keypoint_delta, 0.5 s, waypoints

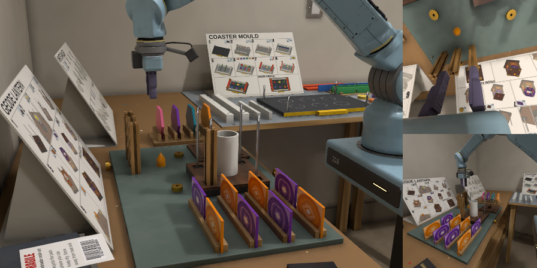R -110 201 992, 1 100 0, 24 0 -97, 34. Base. Camera 406, 0 29 96, 100 0 0

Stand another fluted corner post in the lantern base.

R425535580497500500496501500 B500500500
